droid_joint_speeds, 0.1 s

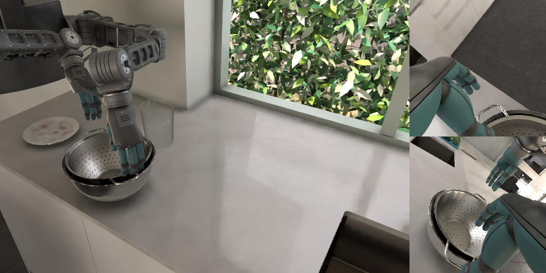R joints 110 1 -97 118 -116 101 -61, 378 98 201, 19 -5 -98, 98 -8 20, 68, tips 15 6 124, 21 88 125, 4 88 125, -12 89 122. L joints 91 19 -80 68 74 -82 44, 656 57 208, -26 -3 -97, -96 10 26, 68, tips 15 -5 124, 21 -88 125, 4 -88 125, -13 -89 122. Torso joints 375. Base. Camera 1310 -186 712, -66 51 -55, 61 79 0

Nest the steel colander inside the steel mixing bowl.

[0.39, 0.02, 0.14, -0.04, 0.40, -0.08, -0.07, 0.29, 0.000, 0.000, 0.000, 0.000, 0.000, 0.000, 0.000, 0.000, 0.000, 0.000, 0.000, 0.000, 0.19, -0.19, 0.08, -0.38, 0.09, -0.14, -0.20, 0.29, 0.000, 0.000, 0.000, 0.000, 0.000, 0.000, 0.000, 0.000, 0.000, 0.000, 0.000, 0.000, 0.010, 0.000, 0.000, 0.00]
